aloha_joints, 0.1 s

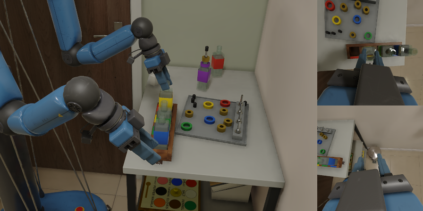R joints 14 16 112 25 -93 -30, 609 -247 273, 60 29 -74, 44 -90 0, 42. L joints -1 0 124 -1 -99 1, 498 212 193, 42 1 -91, 1 -100 0, 24. Torso joints 808. Base. Camera 818 -838 807, -26 80 -54, 94 33 2
[-0.016, 0.006, 2.157, -0.015, -1.725, 0.021, 0.25, 0.240, 0.274, 1.963, 0.442, -1.628, -0.527, 0.45, 0.808, 0.000, 0.000, 0.000]

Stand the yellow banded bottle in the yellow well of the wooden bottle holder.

[-0.018, 0.001, 2.151, -0.011, -1.714, 0.015, 0.12, 0.240, 0.274, 1.964, 0.442, -1.628, -0.527, 0.45, 0.808, 0.000, 0.000, 0.000]
